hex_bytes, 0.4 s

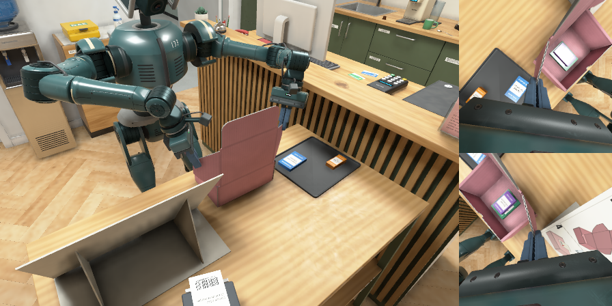R -82 535 625, 35 94 5, 12 0 -99, 2. L 186 532 813, -14 94 -32, -92 0 40, 2. Base. Camera 728, 1 62 78, 100 -2 0

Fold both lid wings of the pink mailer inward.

82171580C6BD7FEB3DFFF81D8E881493A7FD4B9FEF800800800
